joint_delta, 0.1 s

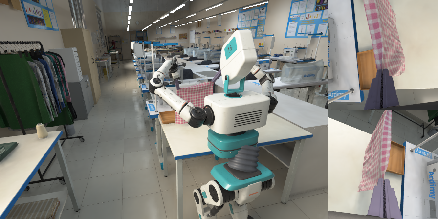R joints 108 44 -65 84 -74 92 -41, 532 -159 395, 34 49 -80, 93 -10 34, 2. L joints 123 35 -93 75 -66 87 -55, 561 149 362, 29 -31 -91, -94 9 -34, 2. Torso joints 276. Base. Camera -758 658 743, 89 -26 -37, -30 -95 -5

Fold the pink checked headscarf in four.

R491503499505496493497498 L493507498517491486505498 B500500500
